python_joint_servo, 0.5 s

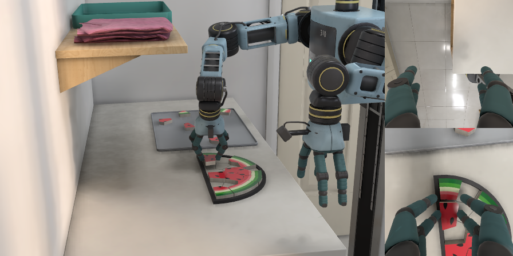R joints 85 8 -105 85 -96 93 83, 425 -36 45, -4 -32 -95, -100 9 1, 40, tips 19 -28 131, 19 28 131, -19 23 135, -19 -23 134. L joints 107 117 -100 124 -93 99 -82, 282 480 162, 0 0 -100, 0 -100 0, 112, tips 19 66 131, 19 -66 131, -19 -66 131, -19 66 131. Torso joints 633. Base. Camera 637 1388 602, -11 -94 -32, -99 12 -2
right.servo_j([1.477, 0.134, -1.826, 1.476, -1.674, 1.626, 1.457])
right.gripper.move(0.040)
right.move_thumb(0.019, -0.028, 0.131)
right.move_index(0.019, 0.028, 0.131)
right.move_middle(-0.019, 0.023, 0.135)
right.move_ring(-0.019, -0.023, 0.134)
left.servo_j([1.870, 2.034, -1.740, 2.171, -1.624, 1.727, -1.427])
left.gripper.move(0.112)
left.move_thumb(0.019, 0.066, 0.131)
left.move_index(0.019, -0.066, 0.131)
left.move_middle(-0.019, -0.066, 0.131)
left.move_ring(-0.019, 0.066, 0.131)
torso.move(0.633)
base.move(0.000, 0.000, 0.000)

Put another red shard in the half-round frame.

right.servo_j([1.455, 0.148, -1.833, 1.476, -1.688, 1.592, 1.459])
right.move_thumb(0.019, -0.028, 0.132)
right.move_middle(-0.019, 0.009, 0.131)
right.move_ring(-0.019, -0.009, 0.131)
